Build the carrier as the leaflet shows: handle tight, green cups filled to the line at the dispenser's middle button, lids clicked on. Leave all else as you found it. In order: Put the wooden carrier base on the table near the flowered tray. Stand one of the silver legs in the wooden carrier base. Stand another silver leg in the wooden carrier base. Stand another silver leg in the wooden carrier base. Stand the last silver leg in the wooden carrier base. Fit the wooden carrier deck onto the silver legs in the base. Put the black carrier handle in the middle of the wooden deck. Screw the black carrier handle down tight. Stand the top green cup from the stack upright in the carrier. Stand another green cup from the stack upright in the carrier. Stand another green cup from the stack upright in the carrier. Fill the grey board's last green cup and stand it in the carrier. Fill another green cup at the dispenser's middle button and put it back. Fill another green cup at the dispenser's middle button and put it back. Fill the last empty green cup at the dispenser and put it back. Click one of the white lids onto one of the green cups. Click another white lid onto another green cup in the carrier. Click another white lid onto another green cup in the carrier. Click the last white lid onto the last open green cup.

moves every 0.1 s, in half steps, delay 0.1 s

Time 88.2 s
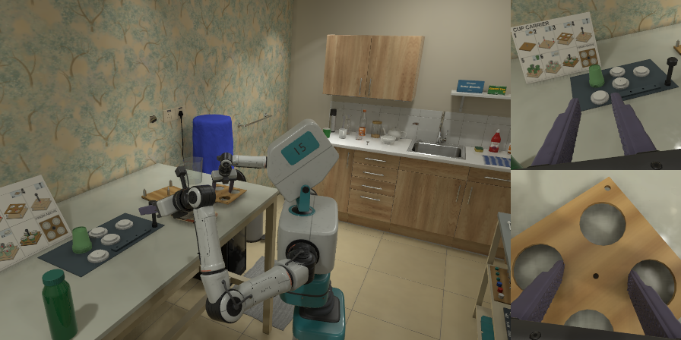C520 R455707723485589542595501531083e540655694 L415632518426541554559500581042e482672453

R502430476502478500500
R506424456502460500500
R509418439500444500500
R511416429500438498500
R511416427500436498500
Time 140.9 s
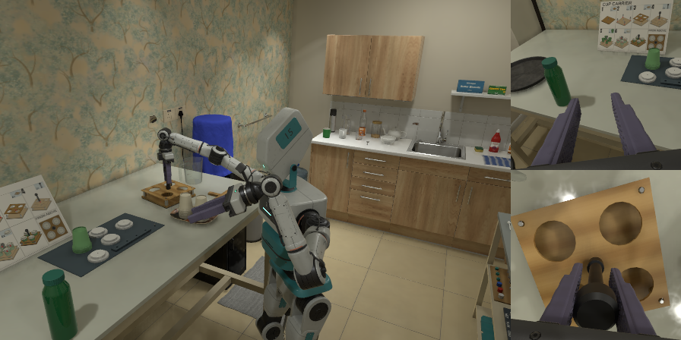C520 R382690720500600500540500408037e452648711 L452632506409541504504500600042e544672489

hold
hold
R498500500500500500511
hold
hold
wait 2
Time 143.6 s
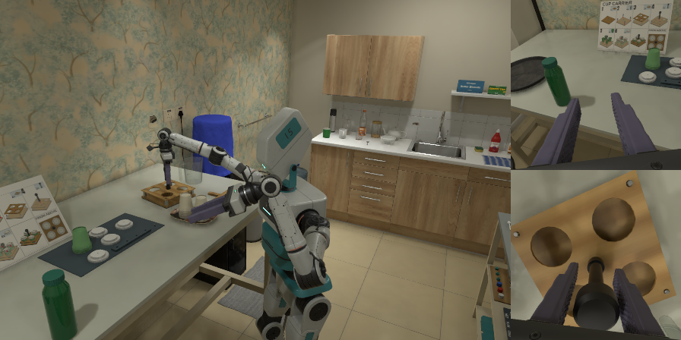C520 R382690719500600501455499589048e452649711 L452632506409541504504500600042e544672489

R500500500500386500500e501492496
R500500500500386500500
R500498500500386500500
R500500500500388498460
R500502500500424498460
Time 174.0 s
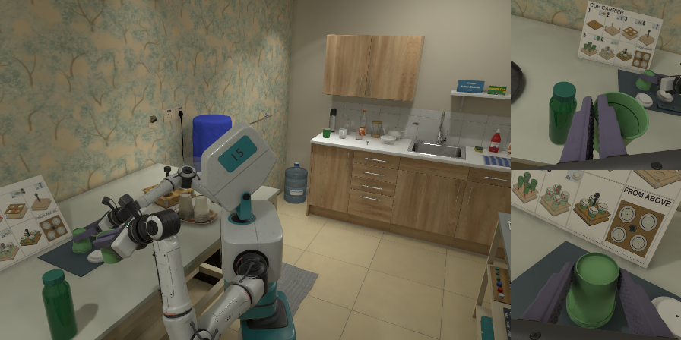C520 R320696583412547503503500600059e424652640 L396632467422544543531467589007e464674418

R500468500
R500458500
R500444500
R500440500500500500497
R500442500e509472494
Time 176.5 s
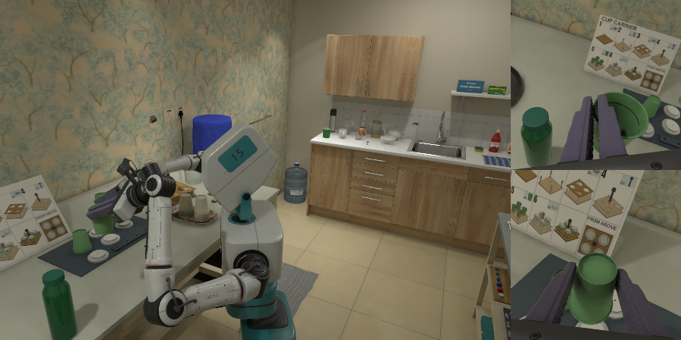C520 R343661598415552508510500600054e442638654 L382623492415545526511467594007e446656436

R578454551499508494500 L467474559500486502500
R569458545499506494500 L479484537500492502500
R556466537501506494500 L490494512502496502500
R536480523
R515492509 L500500498
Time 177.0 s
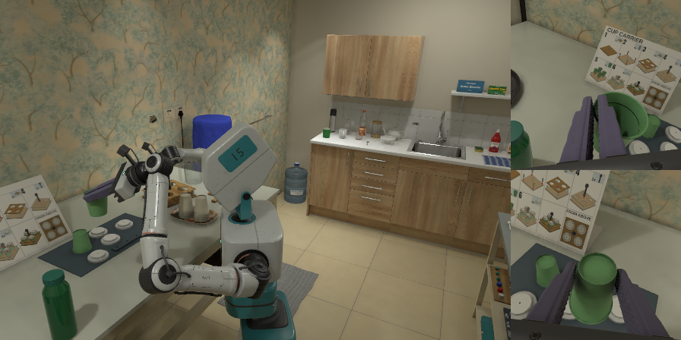C520 R362650611418556513515501599053e453637663 L374617505412544515500467595007e441646448

R502498502500502498508
hold
hold
hold
hold
hold
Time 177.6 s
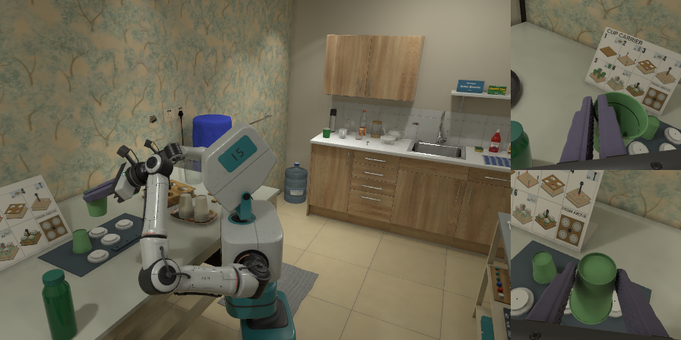C520 R364648612419557514517500599053e454637664 L374617505411544515500467594007e441646448

B500500498
B500500493
B499500485
B499500477
R502500502 B498500469
L500500502 B498500462
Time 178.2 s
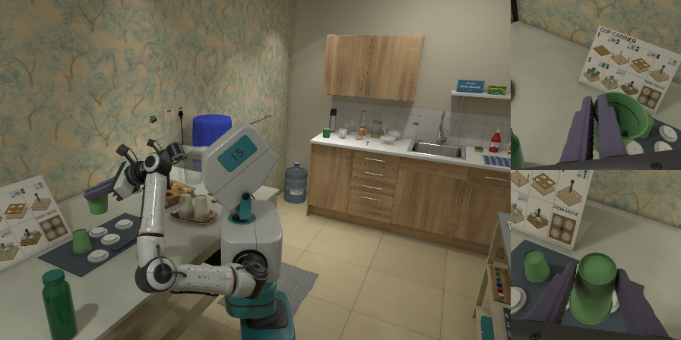C520 R367648618419557517521500598052e459637666 L372617510412544519504467594007e437646450

R502500502 B498500456
B497500450
L500500502 B497500444
B497500438
B497500433
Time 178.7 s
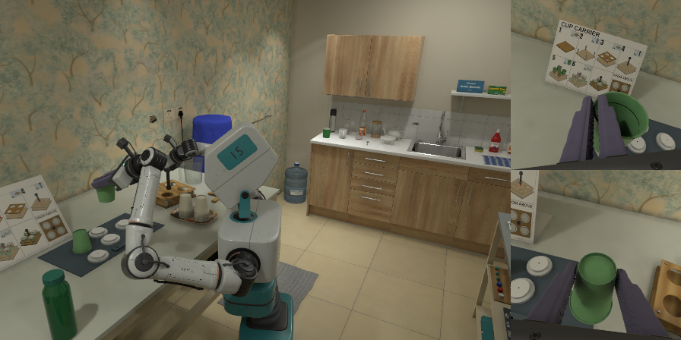C520 R383648642424557531538500593052e482637673 L369617535417544534520467592007e423646465

R500500502 B496501429
B496501426
B496500423
R502500500 B496500420
L502500502 B495500418
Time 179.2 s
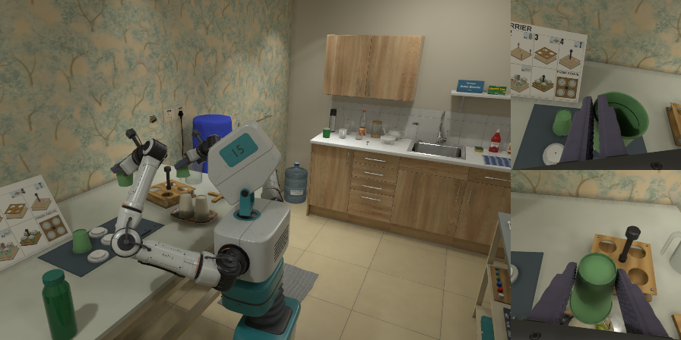C520 R415648672435556551561500579052e519637675 L373617573429544555545467583007e405646491

B495500417
B496500417
L500500500 B496501418
B496501419
B496500421
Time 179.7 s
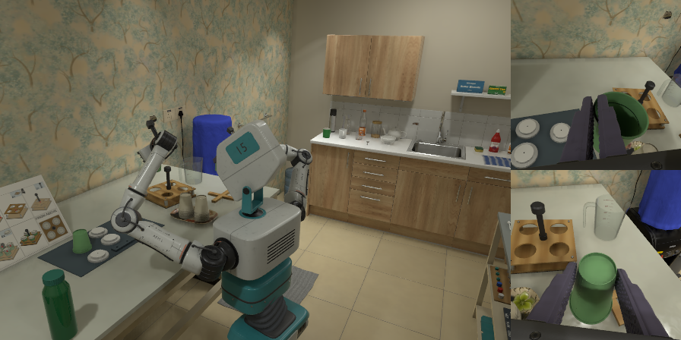C520 R461648695454556568583500556052e561637665 L390617614450544575568467565007e395646526

B496500424
B496500427
B496500431
B496500435
R498500500 B497500440
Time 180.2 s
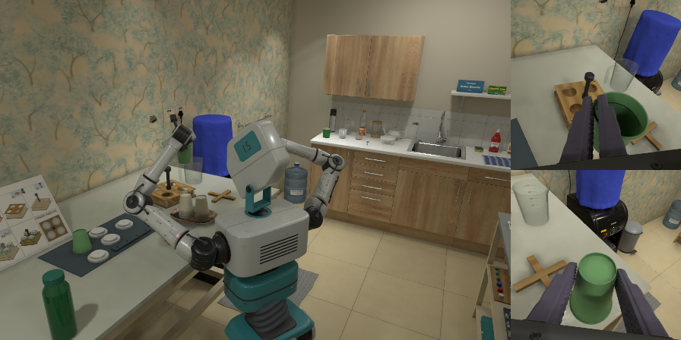C520 R507648702475556579595500530052e594637645 L416617644473544586584467543007e395646558

L498500498 B497501446
B498501452
B498500459
B498500466
R500500500 B498500473
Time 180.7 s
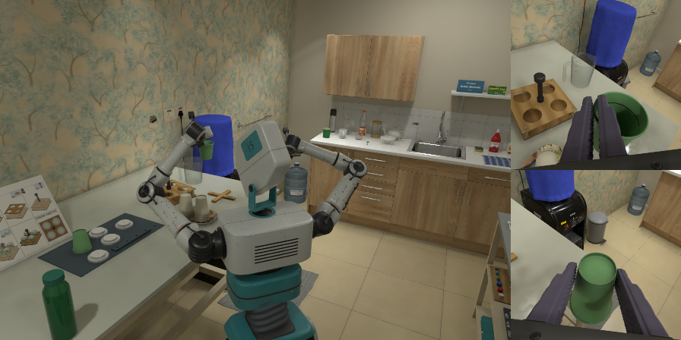C520 R538648699491556582599500511052e612637626 L438617660491544589591467526007e401646580

B499500480
R496500499 L496500499 B500500488
R496500501 L496500499 B500500495
hold
hold
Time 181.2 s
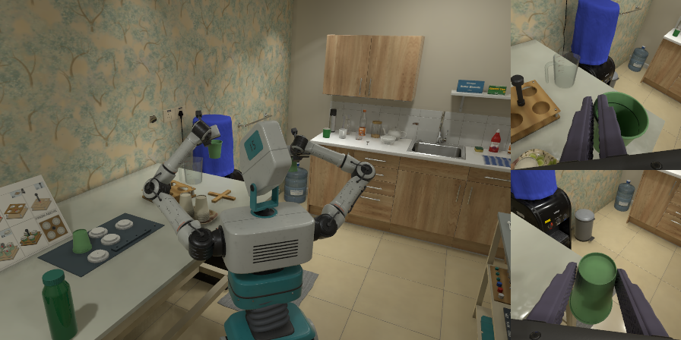C520 R548648696497557582600500504052e617637619 L446617665497544590592467520007e403646587

hold
hold
hold
hold
L466506510500492500500
L431512520500484500500
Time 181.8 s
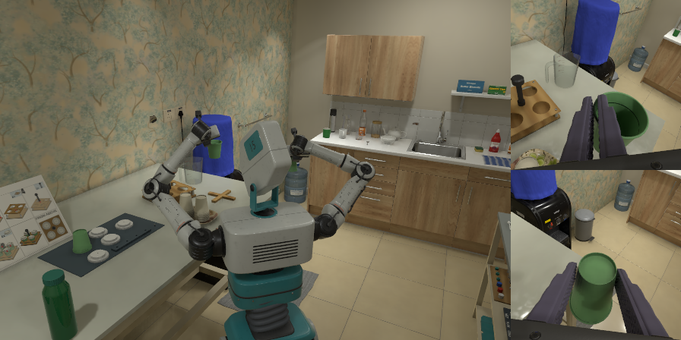C520 R548648696497557582600500504052e617637619 L445617665496544590592467520007e403646587

L406516528500478500500
L393518531500474500500
L388520533500474500500
L388522533500474500500
L392530533500474502500
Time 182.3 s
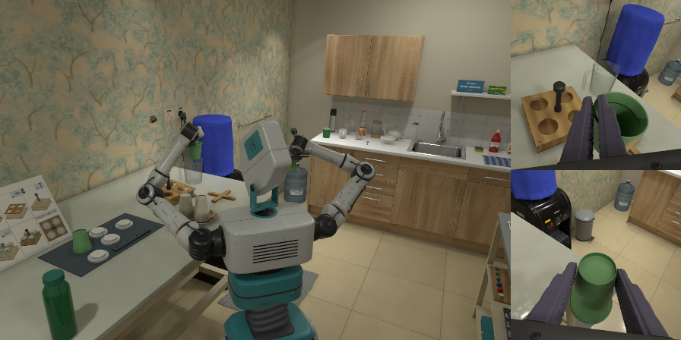C520 R548648696497557582600500504052e617637619 L417622673477544586585467540007e398650584

L396538534502476502500
L402548535502478500500
L406556536500480500500
L414564537500482500500
L420570538502486500500
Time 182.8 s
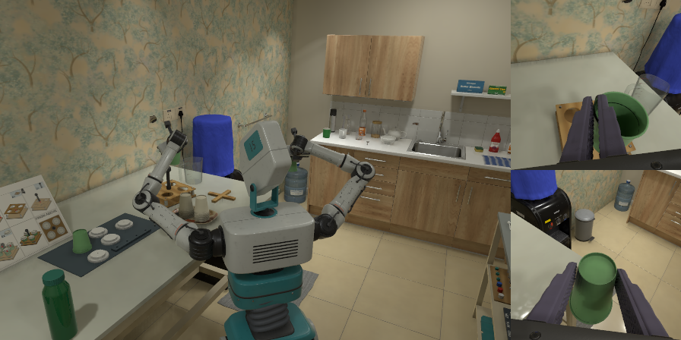C520 R548648696497557582600500504052e617637619 L390635683459545580575467557007e394657582

L423572541502488500500
L425572543500488502500
L430572548500490502500
L435570553500494500500
L437570558502496500500
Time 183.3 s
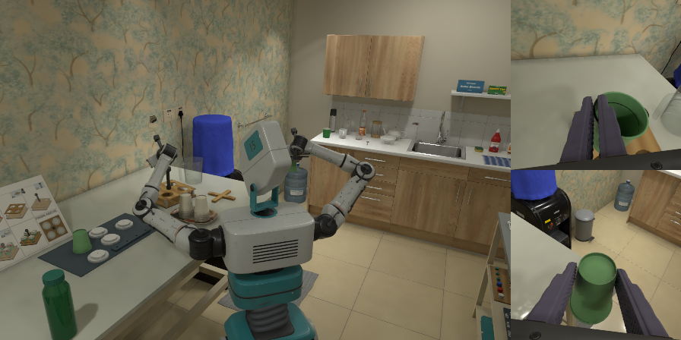C520 R548648696497557582600500504052e617637619 L370655695451545575569468565007e393666583

L438568560502496500500
L447568555
L463568548
L486562530
L506552513
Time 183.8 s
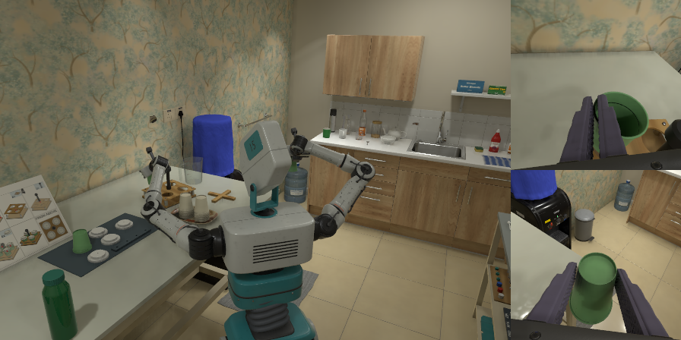C520 R548648696497557582600500504052e617637619 L356674709449545574567467566007e398672590

L509530504
L504508501500500500500
hold
hold
L502500500
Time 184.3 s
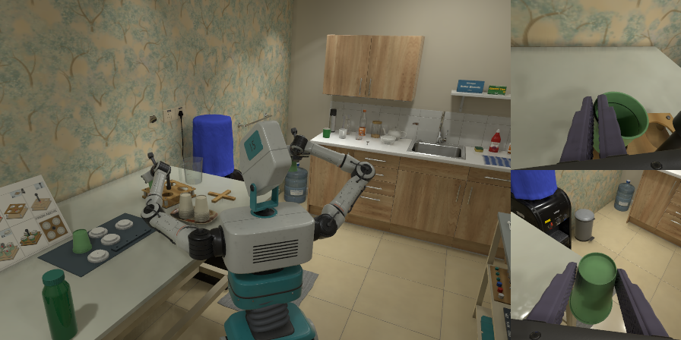C520 R548648696497557582600500504052e617637619 L357679710449544574567467566007e398676590

hold
L501504508
L500512522498500500500
L499524526
L501534516
L499540504
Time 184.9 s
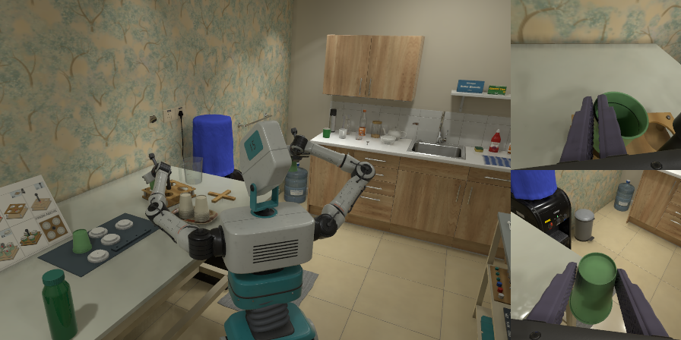C520 R548648696497557582600500504052e617637619 L357683714449545573567468567007e402675594

L498540500
L500534500500500498500
L500526500
L500514500500500500517
hold
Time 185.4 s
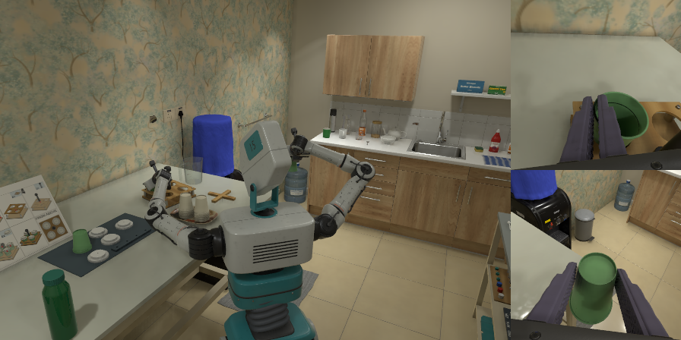C520 R548648696497557582600500504052e617637619 L357692715449545573567467567007e401680593

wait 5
L500500500
hold
hold
R467490490498502520500 L502482490
R431478477497506540500 L506464481
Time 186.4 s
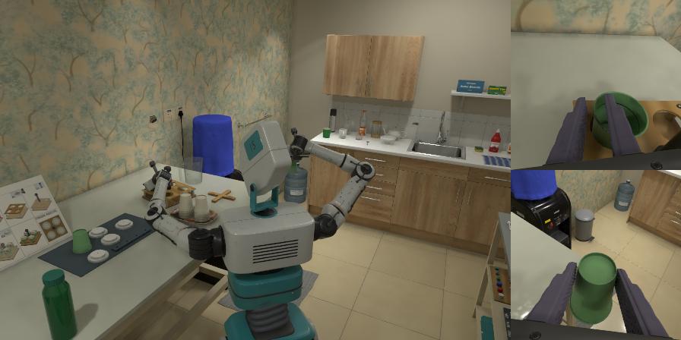C520 R548648696497557582600500504052e617637619 L357692715449545573567467567024e401680593

R406470469493508552500 L519454473505500493500
R395466465489508559500e466476510 L538454470511500486500
R391464464487506563500e464476510 L560454462514500476500
R389462462485506562500e461480511 L579452455518500469500
R389464462481506562500e459482513 L586452453521500463500
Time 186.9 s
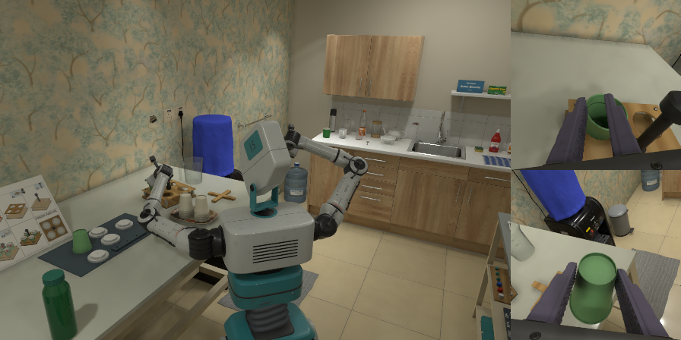C520 R523640688475556579588547495052e609631622 L365680707454544577563456564024e394680586

R389464462477506561500e457482513 L588452453521502463500
R391462462473506560500 L588452453519502463500
R391462462471506560500 L588452453517502460500
R391462462469504557500 L590452453515502460500
R395462463468504555500 L590452453513502460500
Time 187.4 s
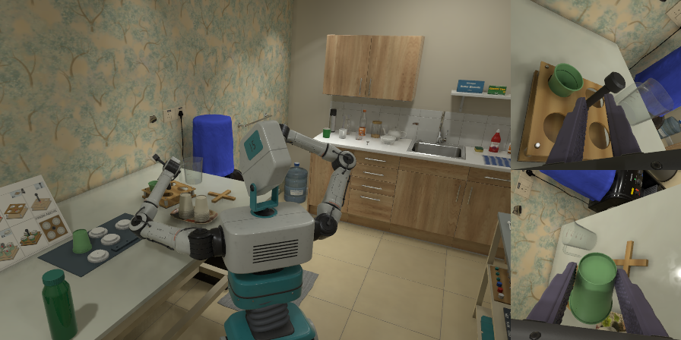C520 R493630678449551569549583474052e596626626 L389667694470542585543426552024e389682578

R408468467469502547500e456490508 L590450453513502460500
R427474475475500536500 L590450453511502459500
R460484485486500520500 L590450451511504459500e501488504
L592450452510504457500e504488509
R500498500500500502500 L590450451508504457500
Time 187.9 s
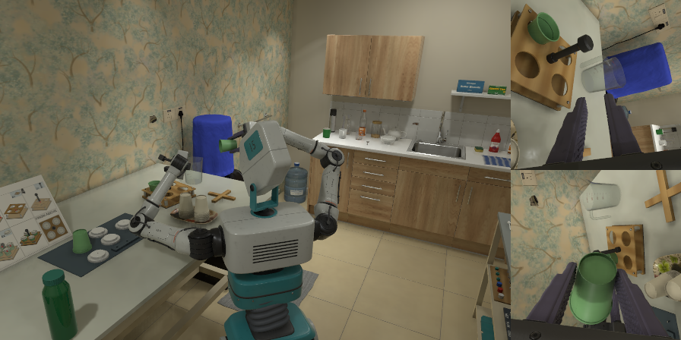C520 R471623670433545559516586452052e585625628 L413654680486539591513410541024e389681578

L592448452508504459500
L590450451506504458500
L590450451506504458500
L590448451504506458500
L586450453501506460500
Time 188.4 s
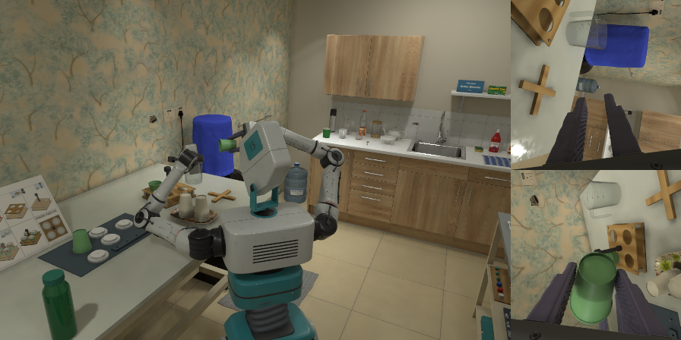C520 R471622670432544559515586452052e585624629 L437640666504535594478409535024e393677585

L575458459500504465500
L559468468501504474500
L532482481501504484500
L509494494
hold
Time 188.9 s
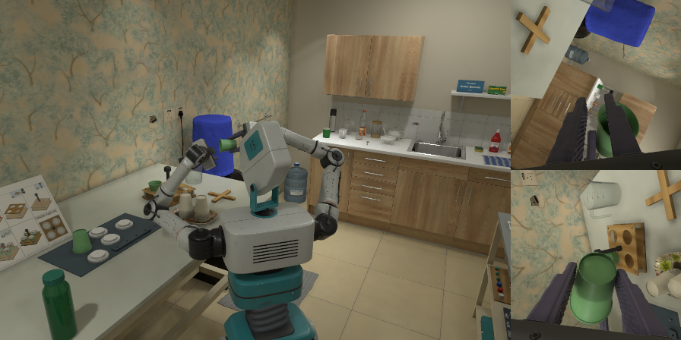C520 R472622670432544559515586452052e585624629 L455630656517531594455418535024e400671592

hold
L517496517
L530494534500500502500
L534494539
L529496532
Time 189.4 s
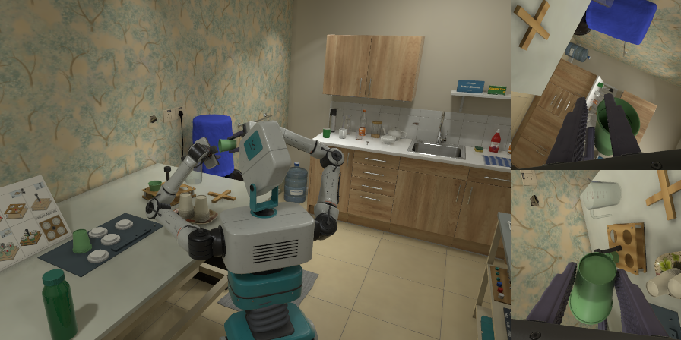C520 R471622670432544559515586452052e585624628 L458629660518531593455418536024e403670594

L515500517
L505500505
hold
L500500498500500500476
hold
hold
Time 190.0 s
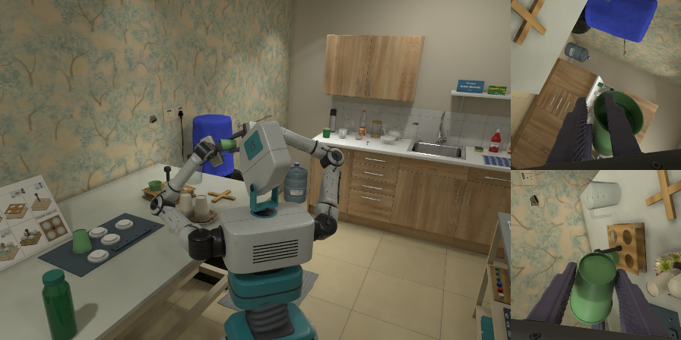C520 R471622670432544559515586452052e585624629 L462629664517531593455418536024e406668597

hold
hold
hold
hold
R500502498500500500508
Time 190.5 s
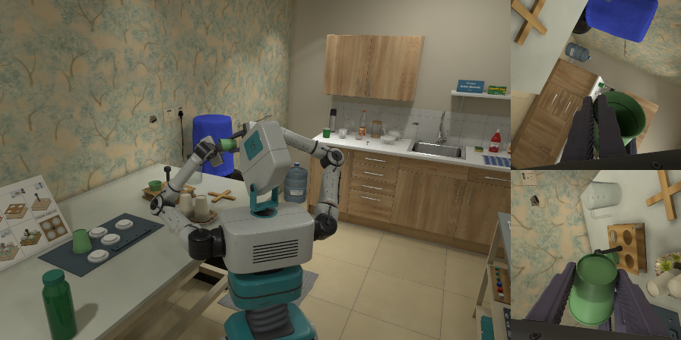C520 R471622671432544559515587452054e585624629 L462629664517531593455418536007e406668597

R500502498500500500508
hold
R500502498498500498508
hold
R498502498500498500508
